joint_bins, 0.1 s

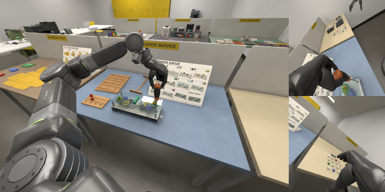R joints -31 64 47 131 58 -53 23, 405 -412 222, 42 2 -91, 91 4 42, 96, tips 15 -12 123, 21 106 124, 4 106 125, -13 107 122, -28 104 102. L joints 100 66 -78 102 108 -73 -18, 460 262 289, 0 1 -100, -57 82 0, 12, tips 17 -26 124, 15 -61 125, 7 -45 62, -11 -43 56, -22 -42 51. Torso joints 288. Base. Head 37 38. Camera 81 51 588, 60 47 -64, 60 -80 -3

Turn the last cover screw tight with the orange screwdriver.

128 128 128 128 128 128 128 255 128 128 128 128 128 128 128 128 128 128 128 128 128 128 128 128 127 129 127 130 126 123 0 128 128 128 128 128 128 128 128 128 128 128 128 128 128 128 128 128 128 128 128 128
